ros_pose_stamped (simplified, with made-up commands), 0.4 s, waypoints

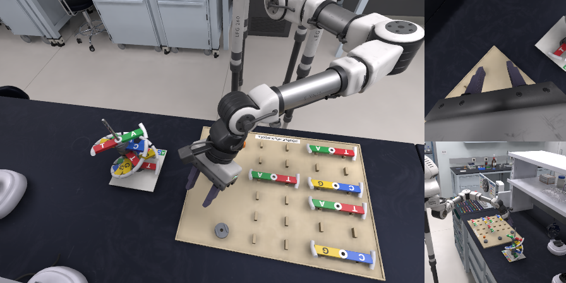R 841 -170 157, 45 -34 -83, -59 -81 1, 49. Base. Camera 1009 -79 668, -52 -14 -84, -17 98 -6
pose: {position: {x: 0.8413, y: -0.1702, z: 0.1571}, orientation: {x: 0.909, y: -0.293, z: 0.279, w: 0.096}}
gripper: {position: 0.0489}
base: {forward: 0.0000, left: 0.0000, turn_left: 0.000}

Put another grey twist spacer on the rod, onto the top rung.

pose: {position: {x: 0.8912, y: -0.1119, z: 0.0636}, orientation: {x: 0.910, y: -0.230, z: 0.333, w: 0.093}}
